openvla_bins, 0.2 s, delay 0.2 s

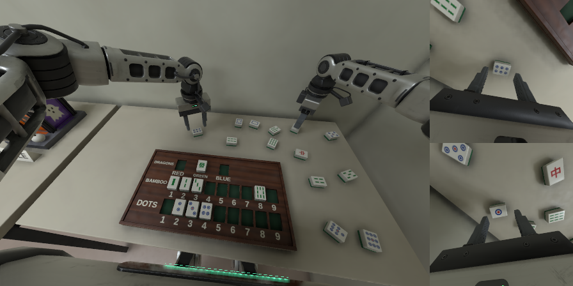R 341 -89 575, -1 65 76, -59 61 -52, 56. L -74 -72 569, 0 64 77, -94 25 -21, 56. Base. Head 5 50. Camera 442, 0 -64 -77

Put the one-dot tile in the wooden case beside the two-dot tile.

128 128 128 128 128 128 129 128 128 128 128 128 128 129 128 128 128 128 128
